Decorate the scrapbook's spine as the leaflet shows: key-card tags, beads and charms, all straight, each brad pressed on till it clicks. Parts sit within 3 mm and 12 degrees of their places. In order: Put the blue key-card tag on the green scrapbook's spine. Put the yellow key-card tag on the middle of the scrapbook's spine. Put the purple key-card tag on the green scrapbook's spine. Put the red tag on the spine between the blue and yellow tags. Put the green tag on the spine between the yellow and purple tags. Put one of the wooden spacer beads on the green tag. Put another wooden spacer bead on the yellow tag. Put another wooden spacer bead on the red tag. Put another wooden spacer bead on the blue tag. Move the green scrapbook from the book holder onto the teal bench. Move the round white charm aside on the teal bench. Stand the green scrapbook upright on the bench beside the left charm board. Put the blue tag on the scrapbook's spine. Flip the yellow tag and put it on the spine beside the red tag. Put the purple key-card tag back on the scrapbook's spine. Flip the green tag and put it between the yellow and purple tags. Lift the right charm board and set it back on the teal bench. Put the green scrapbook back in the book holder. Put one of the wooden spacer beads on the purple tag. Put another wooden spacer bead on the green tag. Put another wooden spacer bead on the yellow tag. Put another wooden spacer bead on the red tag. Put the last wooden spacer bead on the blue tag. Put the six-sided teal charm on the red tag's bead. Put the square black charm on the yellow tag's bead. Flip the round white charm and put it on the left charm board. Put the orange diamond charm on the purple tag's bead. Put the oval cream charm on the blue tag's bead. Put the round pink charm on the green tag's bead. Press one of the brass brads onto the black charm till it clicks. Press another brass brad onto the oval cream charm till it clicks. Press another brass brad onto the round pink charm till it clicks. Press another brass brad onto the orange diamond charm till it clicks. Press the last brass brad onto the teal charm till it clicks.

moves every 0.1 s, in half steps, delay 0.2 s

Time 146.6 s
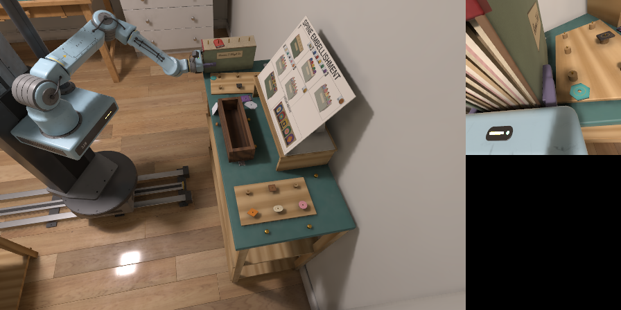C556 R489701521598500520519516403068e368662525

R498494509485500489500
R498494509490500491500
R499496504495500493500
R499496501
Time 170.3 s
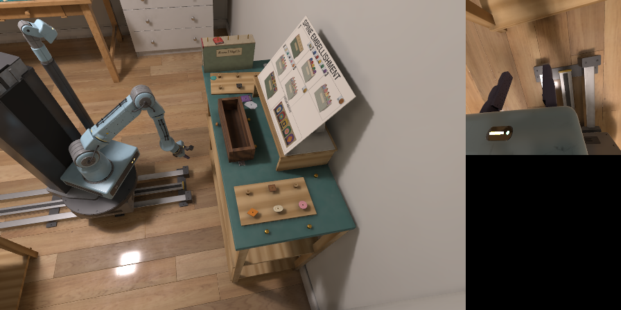C556 R444849480548587509519500402054e402725483

R497502503500500503500
hold
hold
R494510497497492503460
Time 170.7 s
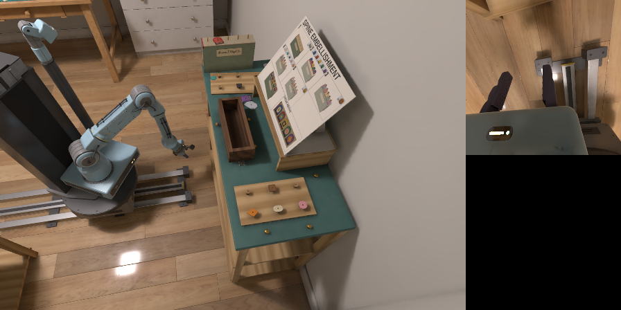C556 R442851482542591508519499402054e402726484

R487518494496482504460
R481522491493472505460e507516504
R478524491492468506460e503520511
R476528491492466506469
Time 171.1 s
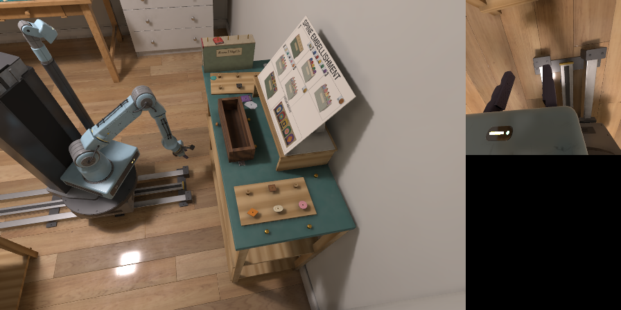C556 R441853482539591509526498403044e403727484

R476528491492466506500
R476528491492466506500e504524517
R477528490492466506500
R476528491492466506500e502528515
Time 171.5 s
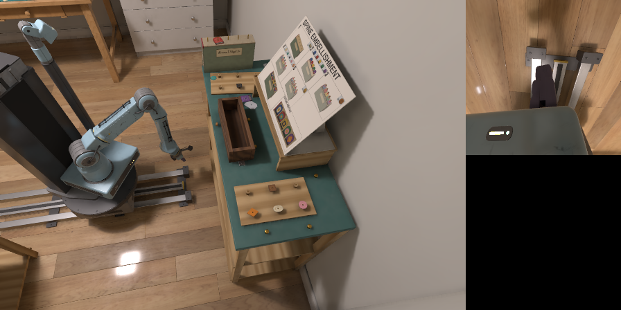C556 R436859480533594512550494413000e404732485

R477528490490466508500e498530520
R476528491490464508500e493534529
R475526488492466506500e489536536
R475526488492466506500e491534530
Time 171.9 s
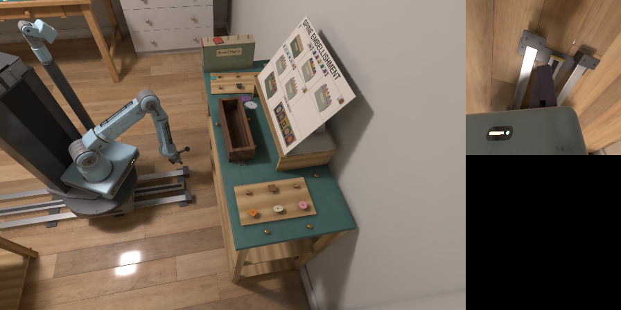C556 R431865478525596513571492430000e404738490

R477528490490466508500e497532519
R477530490490466505500e493536523
R477528490490466505500e482542538
R475526488490466508500e482542535
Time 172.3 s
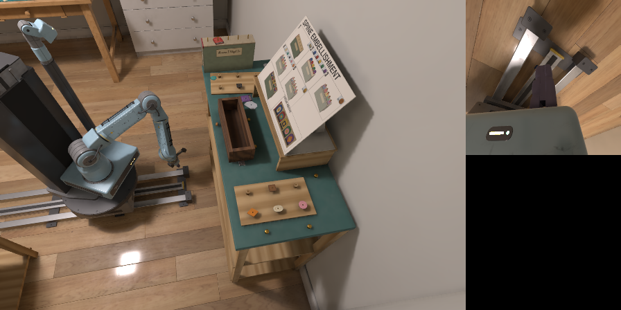C556 R425871475516598512587492451000e403746496

R475530488492466506500e480550533
R472538486492466506500e472562542
R470542486492468506500e464570548
R470548486492470506500e457586547
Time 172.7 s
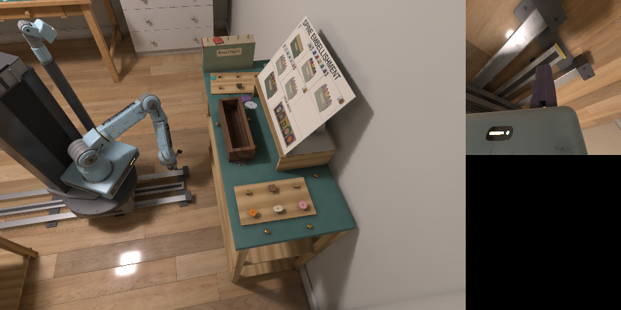C556 R420877473510599509597493476000e399755503

R470552486493474505500e454590545
R471552487494478503500e455588535
R471552487494478503500e452588529
R472550486494480503500e460580517
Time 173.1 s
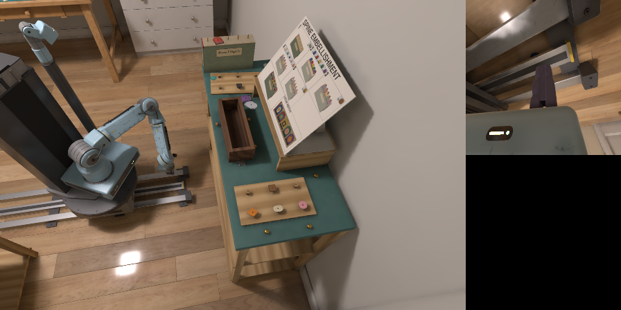C556 R414888469504600505600496499000e390773513

R474548487494482503500e464568513
R481536491496486502500e466556510
R487524494499490501500e472544507
R494512497499494501500e486520503
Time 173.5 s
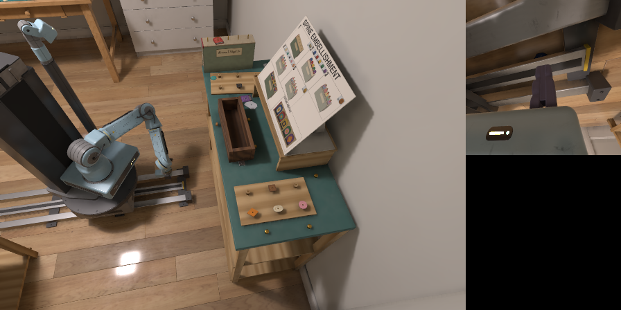C556 R408899467501600501599499514000e381790518

R499504499e496504502
hold
hold
R500510500
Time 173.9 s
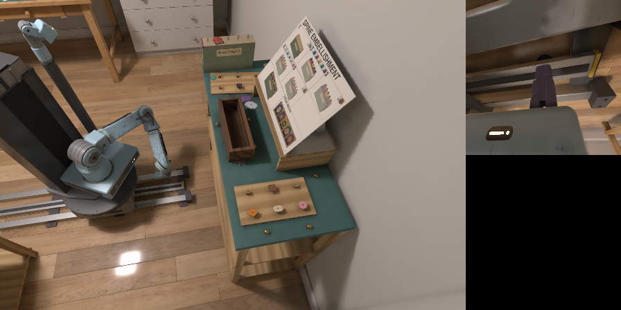C556 R406902466500600500598500520000e377796519

R500522500
R499528499
R499530501
R497530500
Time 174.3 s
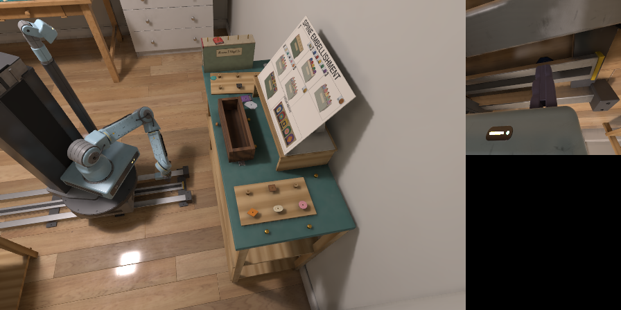C556 R406905466500600500598500519000e377798518

R500528500
R499524499
R500520500501502499500
hold
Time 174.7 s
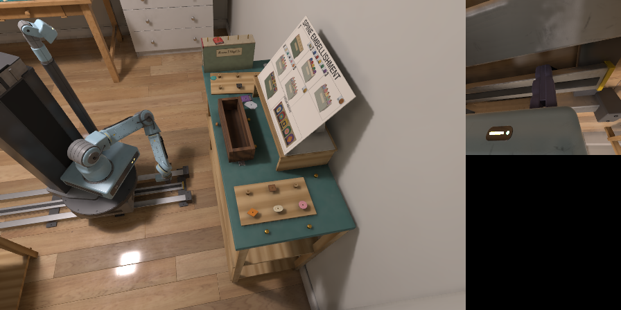C556 R405912466500600500598500519000e377803517

R500504500500500500500
hold
hold
hold
R500500497
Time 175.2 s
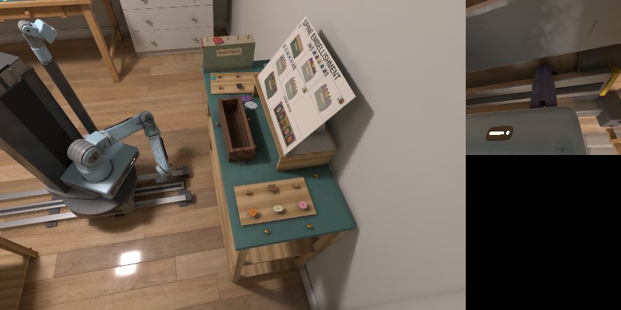C556 R405914466500600500598500519000e377805516

R500500497500498500500
R500500497
hold
R501500499
R501500499
R500500497
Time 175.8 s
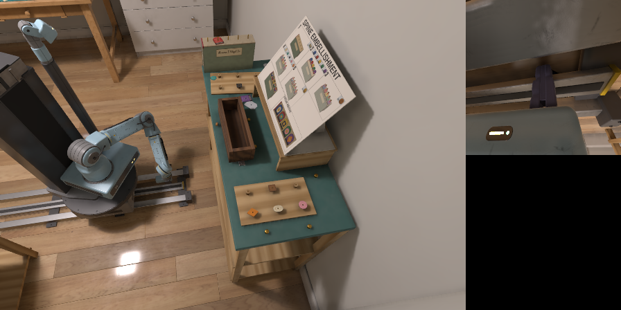C556 R405914465500600500598500520000e377805516

R500500497
hold
R501500499
hold
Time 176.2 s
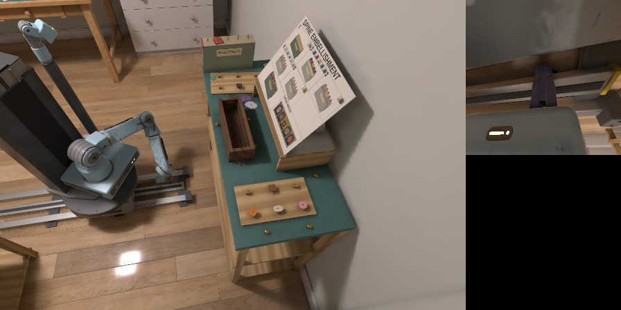C556 R406914465500600500598500520000e377806516

R500500497
hold
hold
R501500499
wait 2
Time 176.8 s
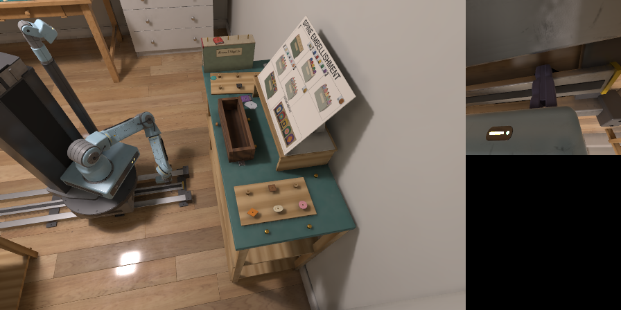C556 R406914464500600500598500520000e378806515

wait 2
R499502501
R500504503
hold
R500502500
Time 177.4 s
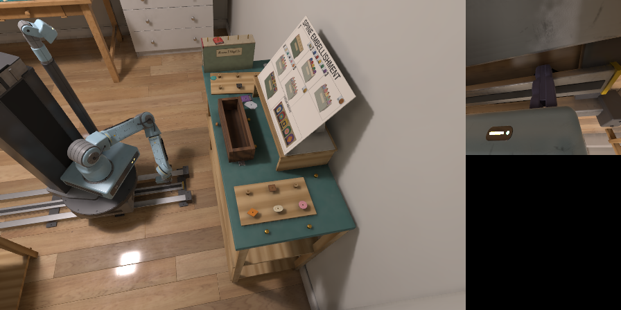C556 R406914464500600500598500520000e378806515

hold
R500502500
R500504500
hold
R500502500
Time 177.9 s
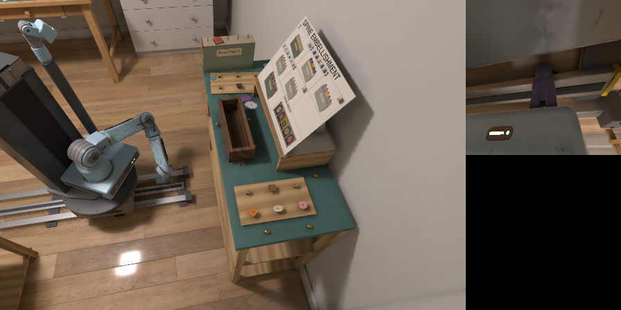C556 R406915464500600500598500520000e378806515

R500502500
hold
R500502500
R500502500
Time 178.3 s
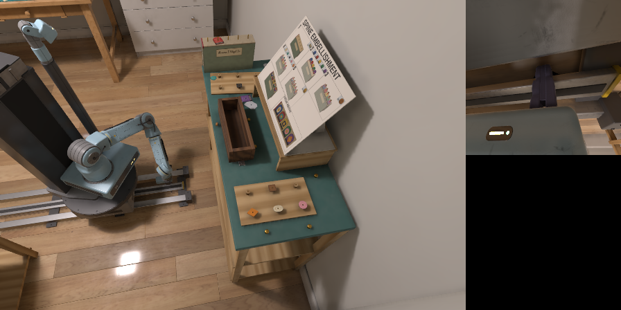C556 R406915464500600500598500520000e378807515

R500502500
R500502500
R500500500
hold
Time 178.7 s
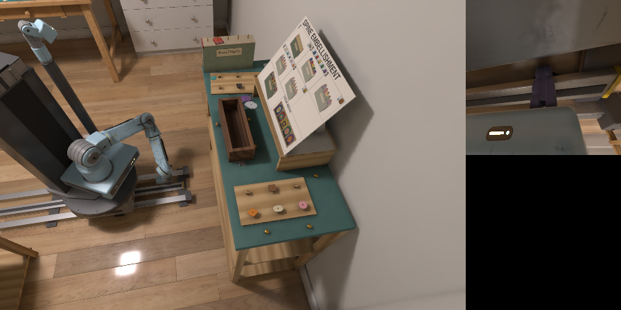C556 R406916464500600500598500520000e378807515

hold
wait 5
R500502500
R499504499
hold
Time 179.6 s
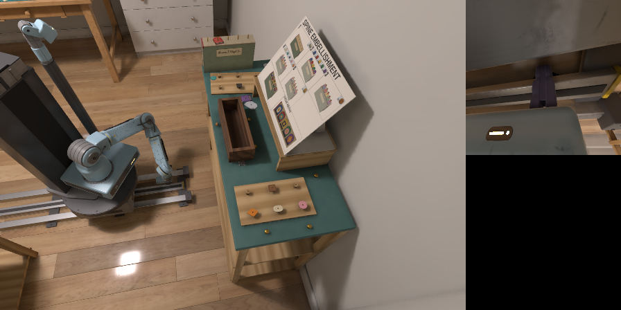C556 R406916464500600500598500520000e378807515

R499504501
hold
R499502504
R498502509
R496504510
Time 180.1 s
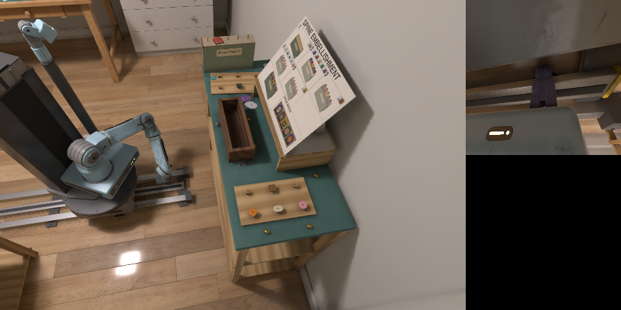C556 R406916464500600500598500520000e378807515

R496504510
R498502511
R498502514
R496502516
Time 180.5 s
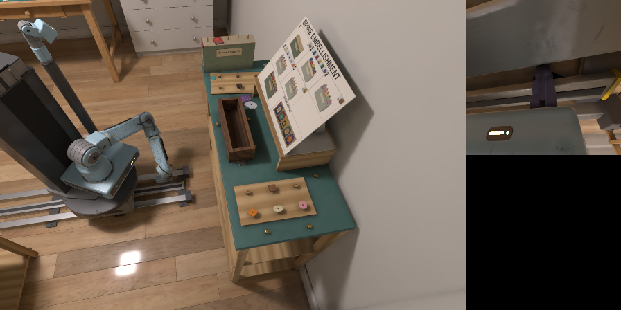C556 R405916466500600500598500520000e377807516

R496504516
R498502514
R498502514
R499502510
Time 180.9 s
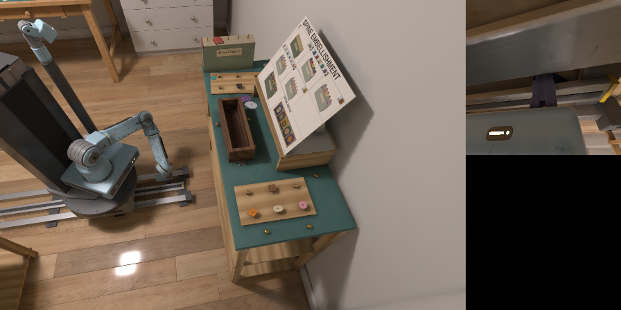C556 R405916469500600500598500520000e375806517

R499502510
hold
R499504504
hold
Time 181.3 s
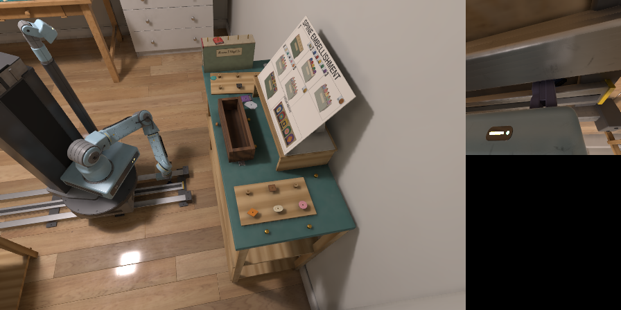C556 R404916472500600500598500520000e374805518

hold
hold
R499502501500496500500
R499502501500490500500
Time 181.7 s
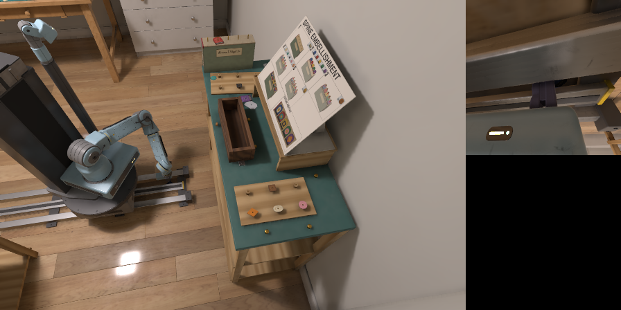C556 R404916472500600500598500520000e374805518

R499504499500484500500
R497502497501480501500
R497502494500476500500
R497502494500474500500
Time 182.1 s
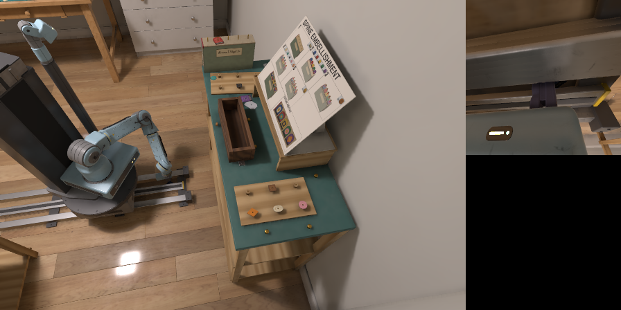C556 R404916472500600500596500528000e372806518

R496502496500472500500
R495504493500472500500
R497502494500472500500
R496502499500474500500
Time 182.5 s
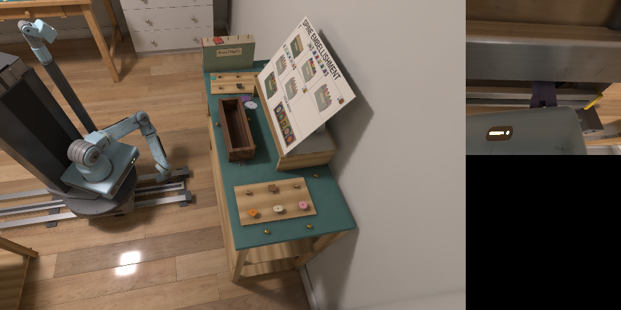C556 R403916471500600500588500547000e369809519

R496502499500474500500
R496502499500476500500
R496502499500478500500
R496504499500480500500
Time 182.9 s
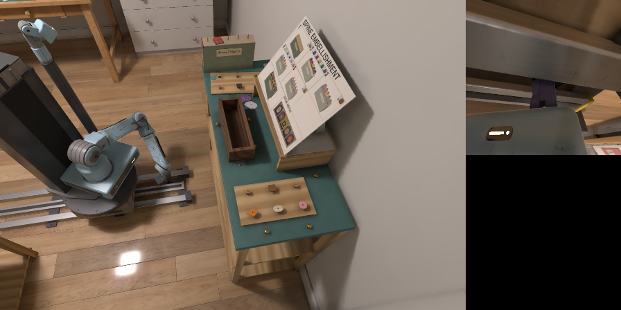C556 R402916470500600500577500563000e364812520

R499502499500482500500
R497502500500484500500
R497502500500490500500
hold
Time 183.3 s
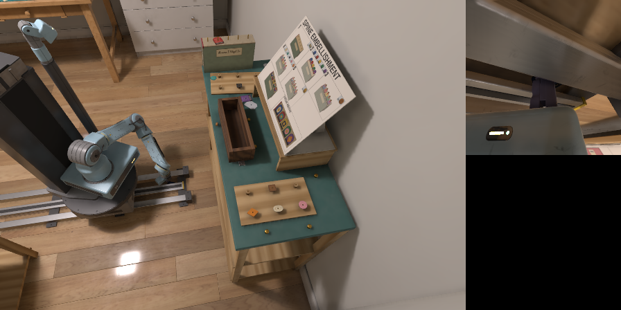C556 R402916470500600500567500574000e359816520

hold
R500488500e493500502
R501474499500504500500
R506466497500514500500
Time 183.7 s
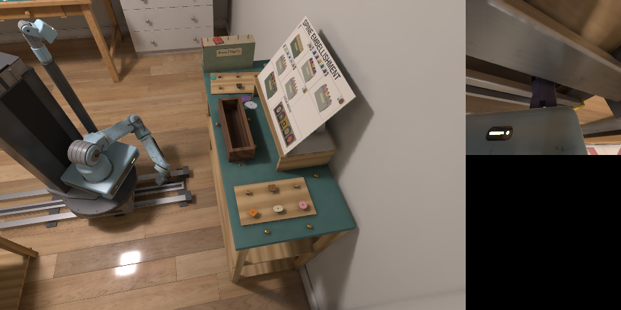C556 R401915470500600500565500576000e356819520

R508466497500526500500
R510464495500534500500
R513466495500536500540
R518472495500538500540
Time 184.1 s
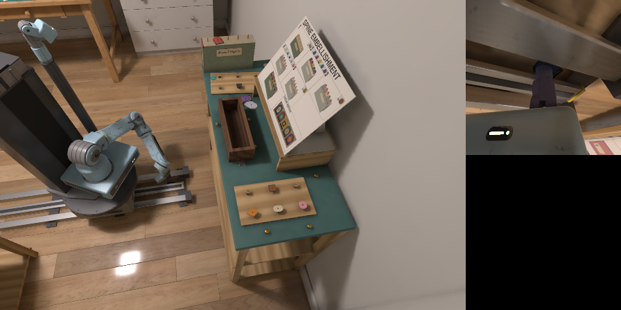C556 R403908470500600500575500566000e358813521

R522478493500538500540
R525484493500538500540
R528486496500536500540
R528486496501536501533e539474490
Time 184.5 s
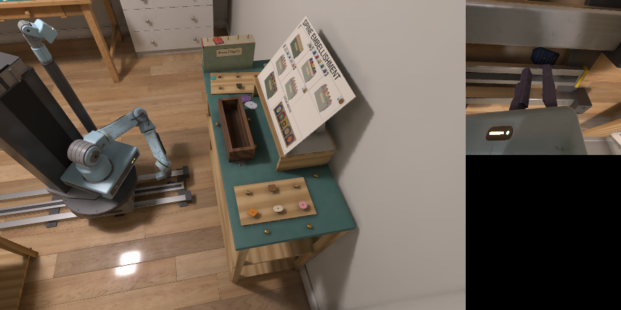C556 R407902468500600500591500542026e366804522

R525486496500534500500e535476489
R520490496500526500500e527478492
R514494497500520500500
R507498498
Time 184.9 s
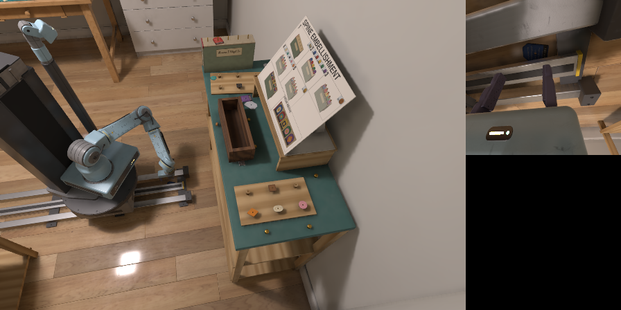C556 R413899467500600500598500517066e375798519

hold
R500500500500500500500
R500500500
R500502500500500500460
R492510500500502500460
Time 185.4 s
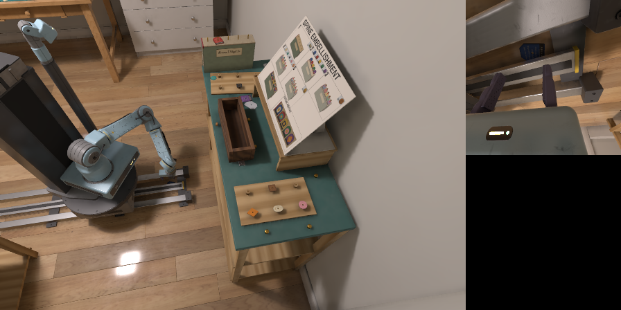C556 R414899467500600500599500511066e378796518

R483522498500506500460
R476532497500510500460
R471538496500510500460
R479536497500508500471
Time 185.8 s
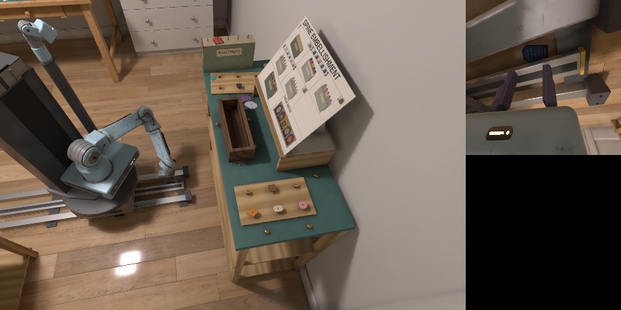C556 R412902467500600500600500507036e377798518

R489532498
R493530499500502500500
R497528500
R500524500
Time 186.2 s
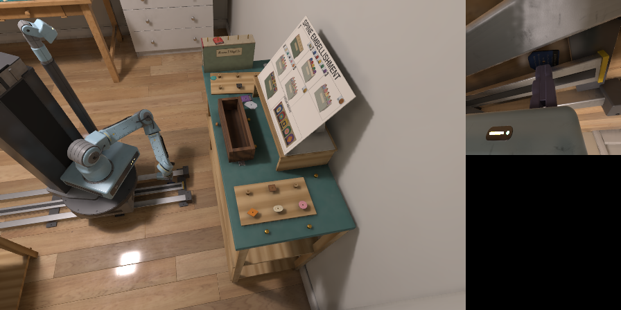C556 R407910466500600500600500503000e376803517

R500522500
hold
R500504500
hold
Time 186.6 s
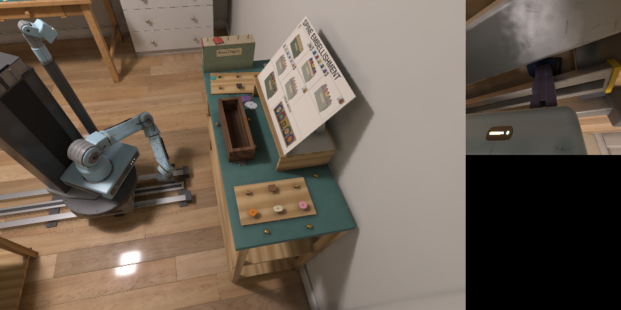C556 R407915466500600500600500502000e376807516

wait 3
R500502500
R499504501
R497504503500496500500
R496504504500492500500
R493504507500492500500
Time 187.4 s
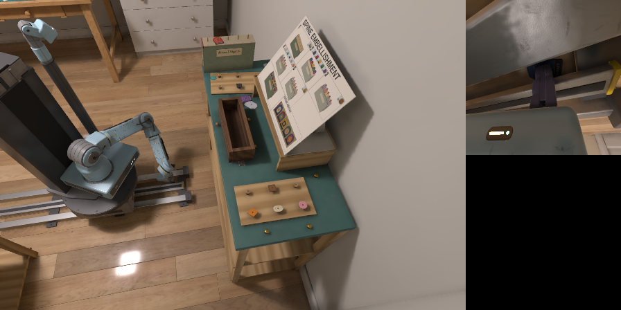C556 R407915466500600500600500502000e376808516

R492504509500490500500
R489504509500486500500
R489502509500486500500
R491502510500488500500
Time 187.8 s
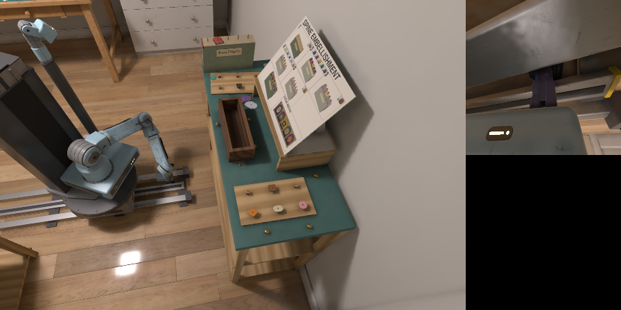C556 R406916468500600500600500509000e373808517

R493502507500490500500
R495502506500492500500
hold
R499502501
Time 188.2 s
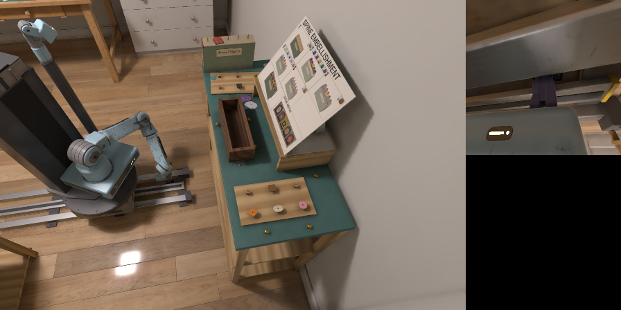C556 R404916470500600500598500518000e369809518

hold
hold
R500488500
R500474500500500500540
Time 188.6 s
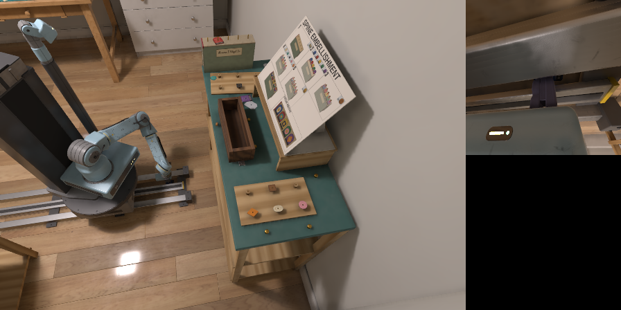C556 R404916470500600500598500519000e369809519

R503462500500500500540
R504458498499502501540
R515456492499510501540
R525456485500518500540
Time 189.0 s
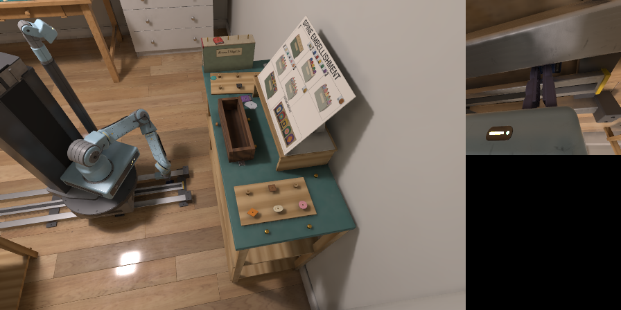C556 R404910470500600500598500519011e369806520

R529462483501518501534
R526468483501516501500
R519476488500514500500
R514484494500510500500
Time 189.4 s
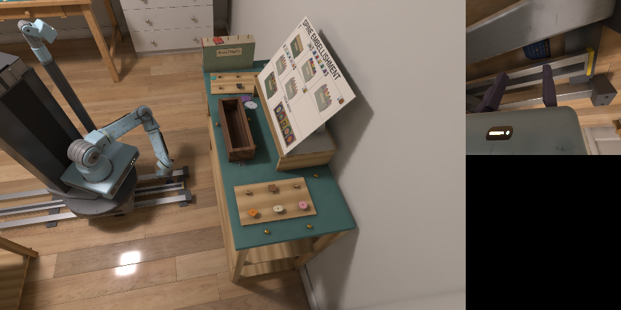C556 R409901467499600500600501508066e376797519

R507492495
hold
hold
hold
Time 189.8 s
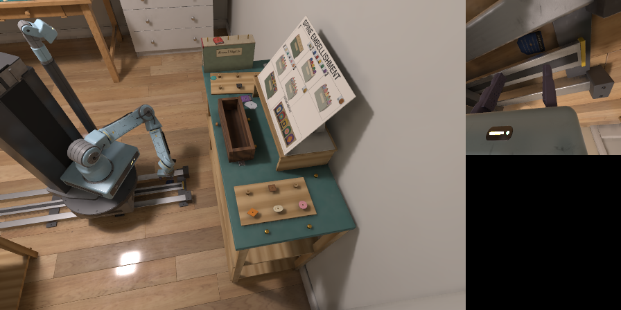C556 R412897465499600500600501502066e380793518

R502514504
R505528510503500500500
R506536511506498500500
R505540510506498500500
R505538507e501532490
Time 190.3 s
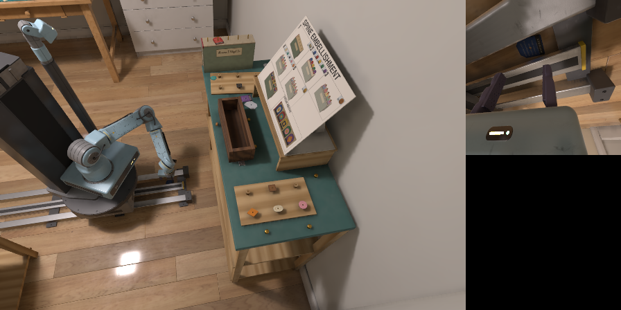C556 R412900466499600501600501502066e380795517

R503534503503500500500e498528493
R500530503e500526492
R500530500
R500528500
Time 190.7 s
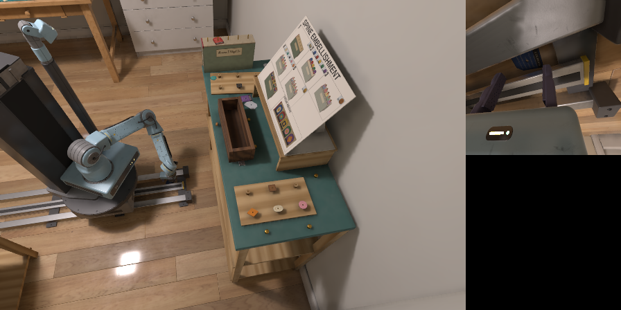C556 R413909468500600504600500503066e381801515

R499528499
R496518499
R494510500
R496504502
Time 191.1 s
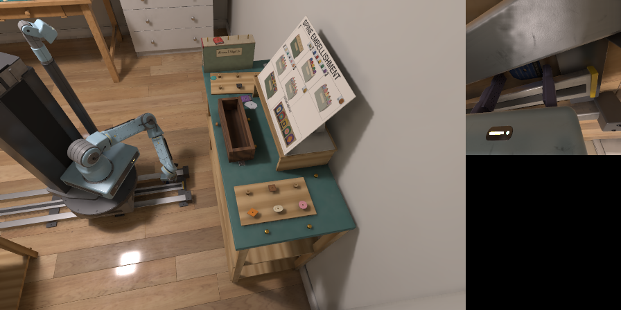C556 R413915468499600505600500503066e381807513

R496504502
hold
R497504500500500500490
R497504500500500500485
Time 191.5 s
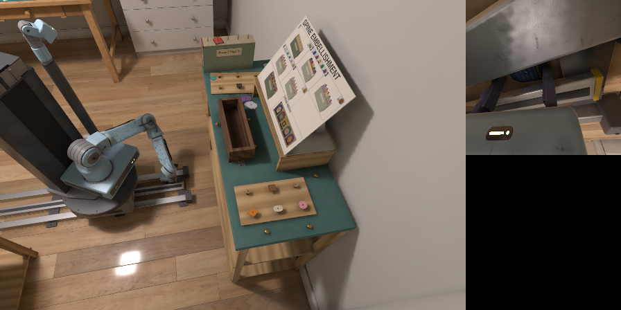C556 R412916468500600505600500503065e380807513

hold
hold
R497504500500500500495
hold
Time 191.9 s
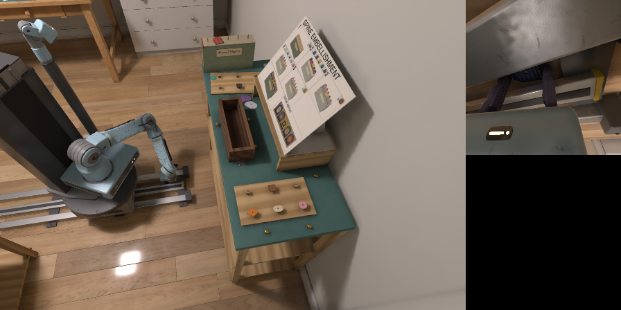C556 R412916468500600504600500503053e380807513

hold
hold
R499502504501490501500
R498500509501480501500
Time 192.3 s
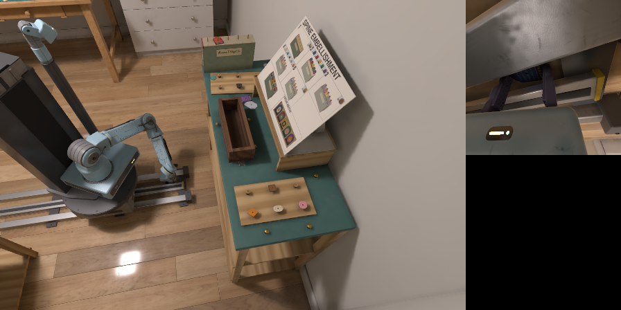C556 R412916468500600504600500503053e380807513

R499494510501478499500
R500486508501480499500
R500474506500488500500
R499466501
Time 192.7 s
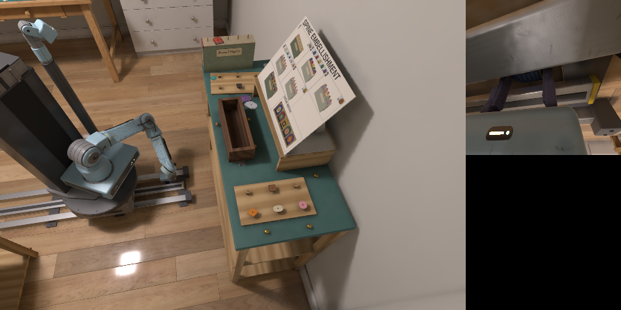C556 R412915470499600505599500516053e378808514

R500462500
R501462501500502500500
R506464503500508500500
R511462502500514500500
